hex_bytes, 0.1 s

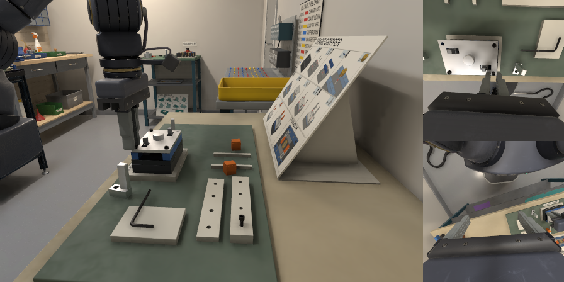R -372 -54 213, 0 100 0, 31 0 95, 110. L -154 182 480, 0 100 0, -15 0 -99, 12. Base. Camera 266, 0 36 93, 100 1 0

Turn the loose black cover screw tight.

8008008008008008000007FA8028087FF7FC79ACC3800800800
